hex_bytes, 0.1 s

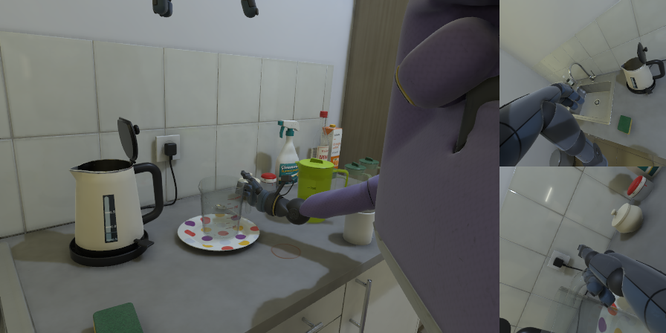R -38 305 902, -97 -23 -13, -17 21 96, 0, tips 59 81 68, 26 20 53, 7 20 53. L -54 -78 421, 0 100 0, 100 0 -8, 83, tips 17 11 104, 26 -92 107, 7 -92 107. Camera 429, 1 26 97, 100 -5 0

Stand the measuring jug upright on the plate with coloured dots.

7F58057FC800800800FFF800800800800800800800800800800800800800800800000800800800800800800800800800
